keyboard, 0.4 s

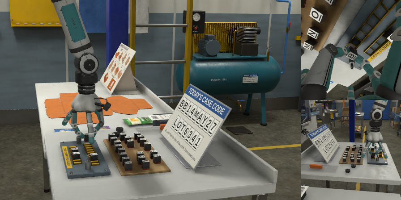R -210 511 1509, 0 100 0, -100 0 5, 86, tips 0 -18 147, 111 -36 130, 10 14 147, -69 95 129, -111 -36 130. Base. Camera 563, 1 25 97, 100 -2 0

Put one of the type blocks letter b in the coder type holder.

> f13 x15
